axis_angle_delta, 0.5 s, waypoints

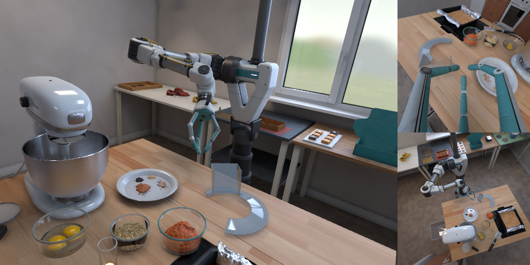R 461 69 132, 62 47 -62, 41 -88 -25, 25, tips 0 -19 200, 16 10 200, -17 10 200. Base. Camera 1115 559 493, -74 -57 -34, -63 77 8

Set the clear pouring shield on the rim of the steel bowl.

position: -5.0 6.9 -1.8; rotation: 0.91 0.31 0.27 10.0; gripper: 2.6; thumb: 0.0 0.0 0.0; index: 0.0 0.0 0.0; middle: 0.0 0.0 0.0
base: 0.0 0.0 0.0
